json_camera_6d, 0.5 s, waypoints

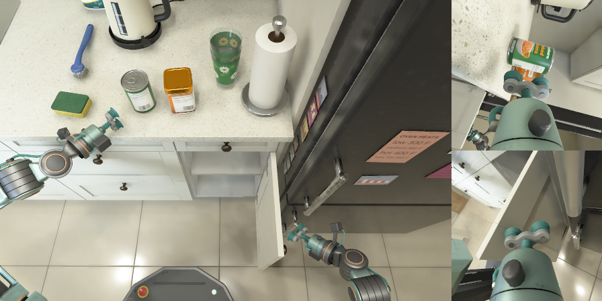R 220 258 908, -67 -30 68, 74 -38 56, 40. L -298 -90 784, 62 -65 43, 6 -51 -86, 40. Camera 1178, 0 -45 -89
{"right": {"position": [0.220, 0.258, 0.908], "rotation": [-0.090, -0.878, -0.471, 0.738, -0.376, 0.560], "gripper": 0.040}, "left": {"position": [-0.298, -0.090, 0.784], "rotation": [-0.779, -0.561, 0.280, 0.061, -0.513, -0.856], "gripper": 0.040}}

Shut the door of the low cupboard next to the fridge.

{"right": {"position": [0.151, 0.213, 0.930], "rotation": [-0.083, -0.812, -0.578, 0.734, -0.442, 0.515], "gripper": 0.040}, "left": {"position": [-0.274, -0.029, 0.758], "rotation": [-0.772, -0.569, 0.284, 0.248, -0.681, -0.689], "gripper": 0.040}}
